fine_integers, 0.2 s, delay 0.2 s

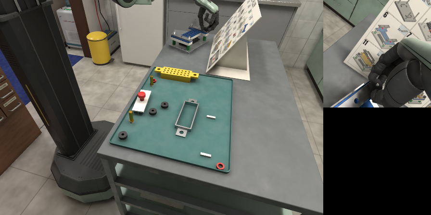R 567 514 969, 0 1 -100, 99 10 0, 15, tips 11 38 147, 31 69 149, 8 74 150, -13 51 67. Camera 703 -604 1370, -24 70 -68, 94 34 1
56728,51354,96910,-21025,-23253,-59,1470,1112,3761,14735,3145,6854,14928,813,7428,15040,-1328,5129,6734

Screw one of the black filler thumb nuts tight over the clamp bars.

56824,51078,96930,-25829,-17831,26,43,2846,7144,13464,2764,5307,14375,704,5263,14035,-1326,5159,6717
